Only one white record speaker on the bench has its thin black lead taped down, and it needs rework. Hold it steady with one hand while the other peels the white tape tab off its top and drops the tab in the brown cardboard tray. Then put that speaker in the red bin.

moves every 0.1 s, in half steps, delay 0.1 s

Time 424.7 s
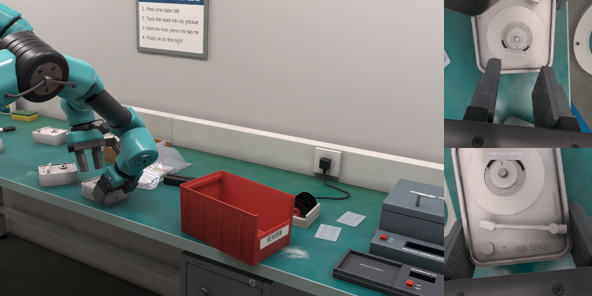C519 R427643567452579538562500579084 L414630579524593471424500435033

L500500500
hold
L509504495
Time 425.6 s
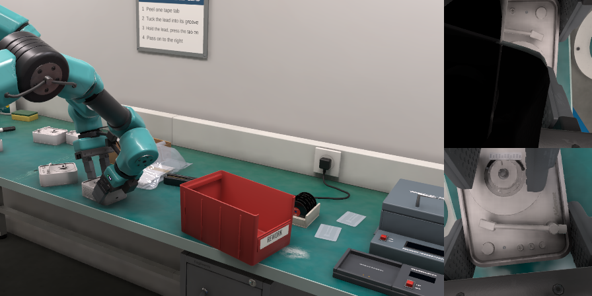C519 R427643567452579538562500579084 L420633574524593471423500436033

L502510499
hold
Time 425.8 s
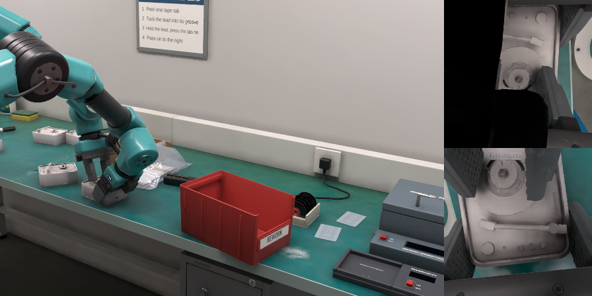C519 R427643567452579538562500579084 L421635573524593471423500436033

L498504501
hold
hold
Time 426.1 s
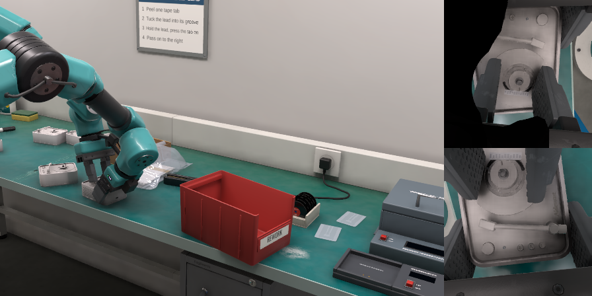C519 R427643567452579538562500579084 L421635573524593471423500436033

L498504501500500500497
hold
L498504501500500500497
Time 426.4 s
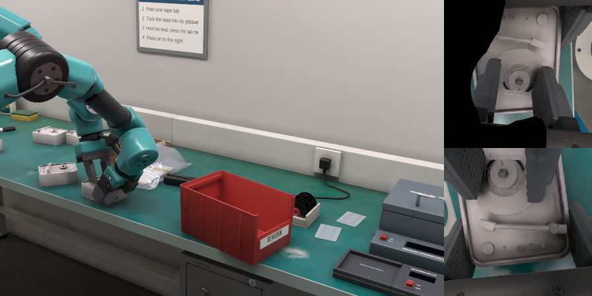C519 R427643567452579538562500579084 L421635573524593471423500436033

L500504500501500502497
hold
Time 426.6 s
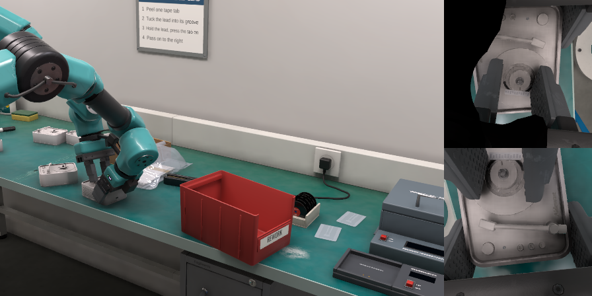C519 R427643567452579538562500579084 L421635573525593471423501436030

L500504500498500501497
hold
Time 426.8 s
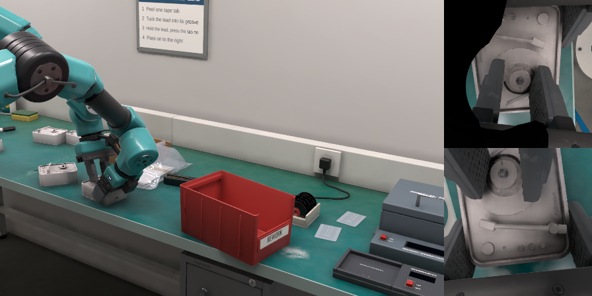C519 R427643567452579538562500579084 L421635573524593472423500436027

hold
hold
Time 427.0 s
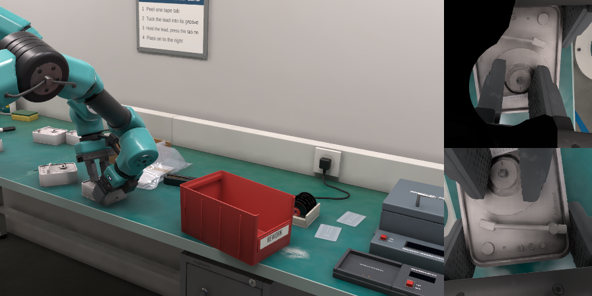C519 R427643567452579538562500579084 L421635573524593471423500436025

hold
L500502500500500500504
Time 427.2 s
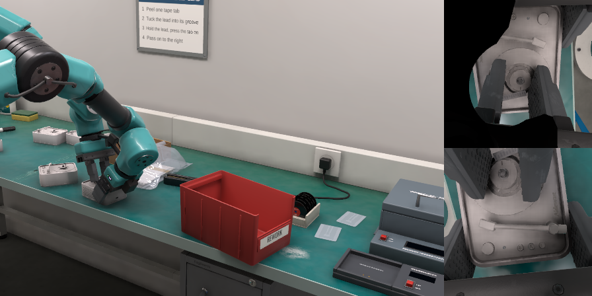C519 R427643567452579538562500579084 L421635573524593471423500436025

hold
hold
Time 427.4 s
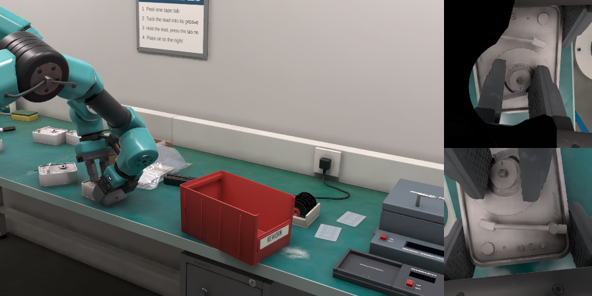C519 R427643567452579538562500579084 L421635573524593471423500436029

L500502500500498500500
L499502503499490498500
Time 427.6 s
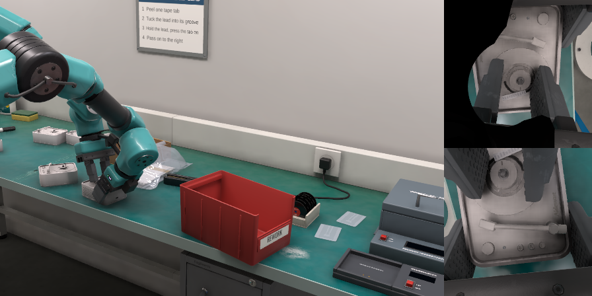C519 R427643567452579538562500579084 L421635573524593471423500436029

L499500506496482498500
L497500507495480496500
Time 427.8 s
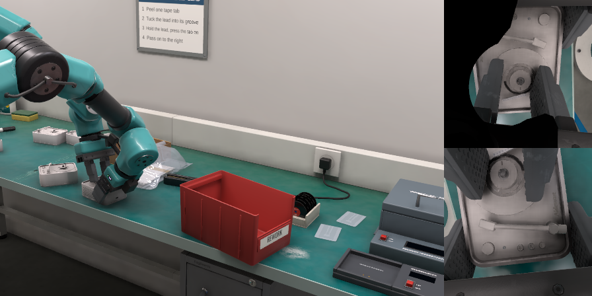C519 R427643567452579538562500579084 L421635573526593472425501434029

L497500507495478496500
L497500507495478496500
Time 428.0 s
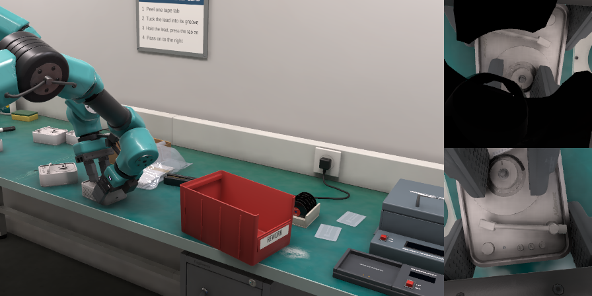C519 R427643567452579538562500579084 L421635574529592472430500428029

L497500507495480496500
L499502506498488497500
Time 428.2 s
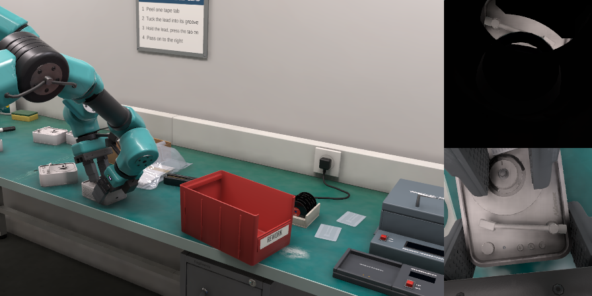C519 R427643567451579538562500579084 L421635574533591473437500423029

L499502503500494500500
hold
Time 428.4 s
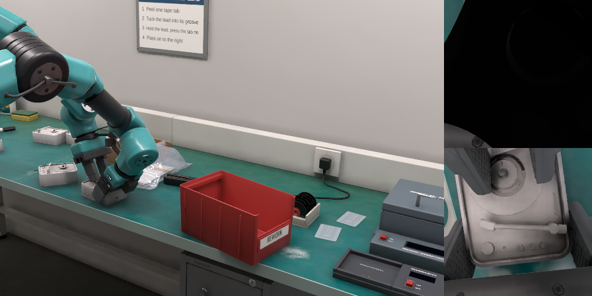C519 R427643567451579538562500579084 L421635575536590474440500420029

hold
L498502501
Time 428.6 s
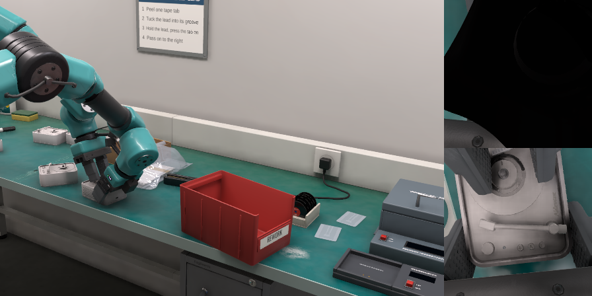C519 R427643567451579538562500579084 L421635575536590474441500419029

L497502499500500500497
hold
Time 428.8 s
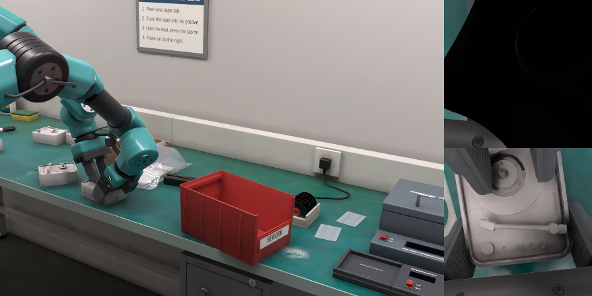C519 R427643567451579538562500579084 L421635575536590474441500419029

L497502499500502500497
hold
